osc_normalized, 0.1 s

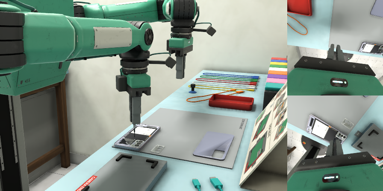R 486 -84 67, 0 0 -100, 66 -75 0, 8. L 520 199 132, -1 0 -100, -1 -100 0, 8. Base. Camera 807 -786 337, -38 89 -26, 92 39 0

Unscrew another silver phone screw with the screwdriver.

[0.000, -0.002, 0.004, 0.000, 0.001, -0.345, 1.00, 0.000, 0.000, 0.000, 0.000, 0.000, 0.000, 0.83, 0.000, 0.000, 0.000]
